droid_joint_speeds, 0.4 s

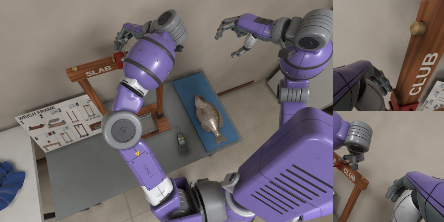R joints 106 23 -28 92 72 -102 28, 447 -63 1495, 22 31 -93, 79 50 35, 61, tips 15 9 125, 24 85 125, 6 85 125, -10 41 66. L joints 139 25 -105 70 64 -107 20, 522 277 1441, -16 73 -67, -98 -19 2, 39, tips 16 -20 125, 22 -74 125, 7 -73 125, -10 -43 55. Torso joints 535. Base. Camera 67 232 1946, 39 -11 -92, -21 -98 3

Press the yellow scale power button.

[0.01, -0.01, 0.00, 0.00, 0.00, 0.00, 0.01, 0.36, 0.000, 0.000, 0.000, 0.000, 0.000, 0.000, 0.000, 0.000, 0.000, 0.000, 0.000, 0.000, 0.13, 0.03, 0.12, -0.01, 0.07, 0.34, -0.23, 0.26, -0.002, 0.041, 0.000, 0.002, -0.039, 0.000, 0.000, -0.041, 0.000, 0.000, 0.008, 0.021, -0.001, 0.000, 0.000, 0.000]
